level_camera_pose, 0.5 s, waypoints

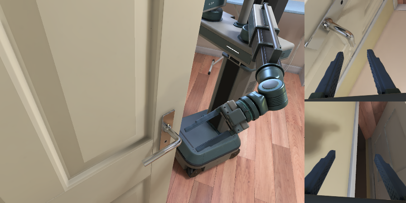R -41 530 952, -43 81 -39, 67 0 -74, 80. L 132 438 362, -85 43 -30, 51 55 -66, 48. Camera 1602, 3 65 76, 100 -4 0
R490632488457581461567500426080 L533609341415543470551555434048

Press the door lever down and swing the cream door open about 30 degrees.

R490633488458582462567499426080 L538609342415543470551555434048
